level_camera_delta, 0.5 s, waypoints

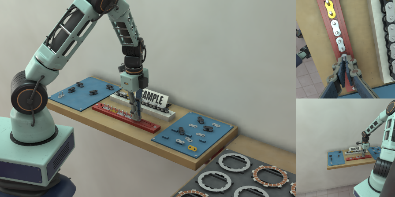R -47 927 1630, 3 100 1, 61 -2 79, 4. Base. Camera 1846, 0 47 89, 100 0 0

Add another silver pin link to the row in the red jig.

R498503502499499503497 B500500500
